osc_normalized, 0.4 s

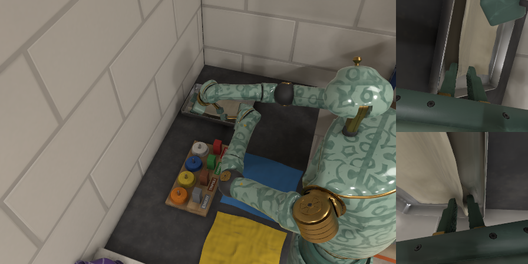R 760 -144 826, 54 -10 -83, -21 95 -25, 18. L 559 -194 829, 46 -51 -73, 16 -76 63, 18. Base. Camera 89 749 1987, 38 -52 -77, -84 -54 -5

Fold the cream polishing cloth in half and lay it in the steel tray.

[-0.001, 0.001, 0.013, 0.000, 0.000, 0.000, 0.67, -0.007, 0.004, 0.022, 0.000, 0.000, 0.000, 0.67, 0.000, 0.000, 0.000]
